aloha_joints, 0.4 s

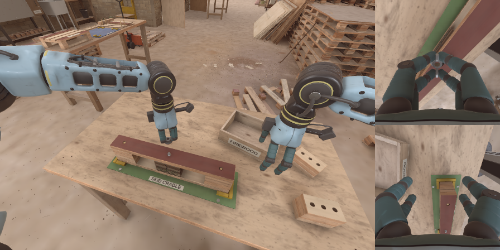R joints 109 56 -98 119 -77 92 72, 408 -194 202, 0 1 -100, -98 18 0, 84, tips 19 -50 131, 19 50 131, -19 50 131, -19 -50 131. L joints 120 33 -119 103 112 -75 85, 458 120 168, 0 0 -100, -91 -41 0, 0, tips 19 7 131, 19 -8 132, -19 -8 130, -19 7 130. Torso joints 711. Base. Camera 134 10 564, 70 9 -71, 13 -99 0
[2.096, 0.576, -2.073, 1.799, 1.962, -1.304, 1.483, 0.00, 0.019, 0.007, 0.131, 0.019, -0.008, 0.132, -0.019, -0.008, 0.130, -0.019, 0.007, 0.130, 1.911, 0.985, -1.708, 2.069, -1.339, 1.604, 1.257, 0.75, 0.019, -0.050, 0.131, 0.019, 0.050, 0.131, -0.019, 0.050, 0.131, -0.019, -0.050, 0.131, 0.711, 0.000, 0.000, 0.000]

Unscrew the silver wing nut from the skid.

[1.867, 0.435, -2.053, 1.305, 1.927, -1.316, 0.633, 0.00, 0.019, -0.015, 0.118, 0.019, 0.025, 0.108, -0.019, 0.022, 0.109, -0.019, -0.023, 0.110, 1.912, 0.986, -1.707, 2.070, -1.337, 1.606, 1.257, 0.75, 0.019, -0.050, 0.131, 0.019, 0.050, 0.132, -0.019, 0.050, 0.132, -0.019, -0.050, 0.132, 0.711, 0.000, 0.000, 0.000]
